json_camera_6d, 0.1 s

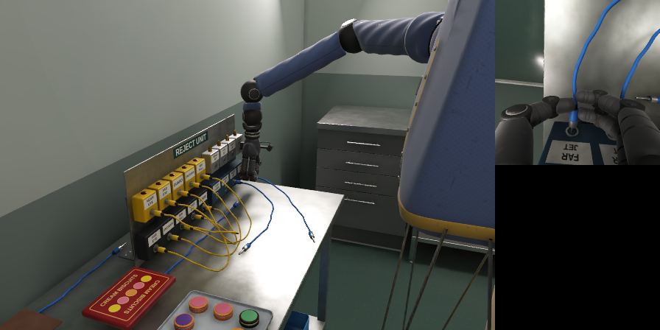R 19 57 1708, 0 94 35, -35 33 -88, 2, tips 0 -15 159, 15 6 161, -15 11 160. Base. Camera 689, -2 -94 -35
{"arm": {"position": [0.019, 0.057, 1.708], "rotation": [0.937, 0.119, -0.328, -0.349, 0.328, -0.878], "gripper": 0.002, "thumb": [0.000, -0.015, 0.159], "index": [0.015, 0.006, 0.161], "middle": [-0.015, 0.011, 0.160]}, "base": [0.000, 0.000, 0.000]}

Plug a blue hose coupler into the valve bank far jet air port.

{"arm": {"position": [0.010, 0.054, 1.711], "rotation": [0.937, 0.121, -0.327, -0.349, 0.329, -0.878], "gripper": 0.000, "thumb": [0.000, -0.008, 0.155], "index": [0.015, 0.000, 0.157], "middle": [-0.015, 0.005, 0.157]}, "base": [0.000, 0.000, -0.001]}
